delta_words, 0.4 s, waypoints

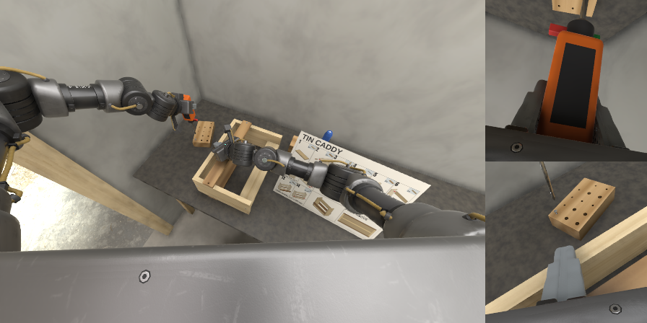R -111 617 466, -56 56 61, 74 0 67, 0. L -230 514 596, 14 64 76, -98 0 18, 42. Base. Camera 764, 0 85 53, 100 0 0

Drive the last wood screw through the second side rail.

R right 1 down 4 tipaway 0 L left 11 down 29 near 1 ccw 2 close 10 B500500500
